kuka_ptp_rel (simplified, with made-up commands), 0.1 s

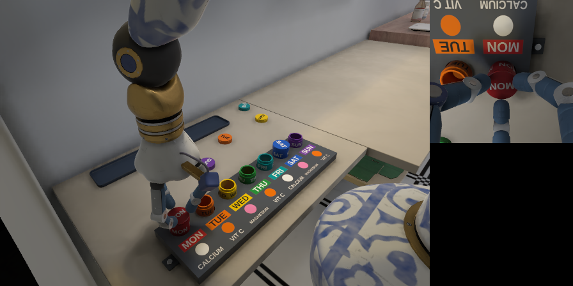R joints -36 26 -7 119 5 36 -34, 405 197 67, 0 0 -100, 50 86 0, 26, tips 0 -21 146, 19 11 147, -18 10 147. Torso joints 511. Base. Camera 132 347 395, 62 -55 -56, -69 -72 -5

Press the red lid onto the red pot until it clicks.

GRIP(11.7)
SET_thumb({thumb_x 0.0, thumb_y -2.5, thumb_z 0.0})
SET_index({index_x -2.2, index_y -0.9, index_z 0.0})
SET_middle({middle_x -2.6, middle_y 0.8, middle_z 0.8})
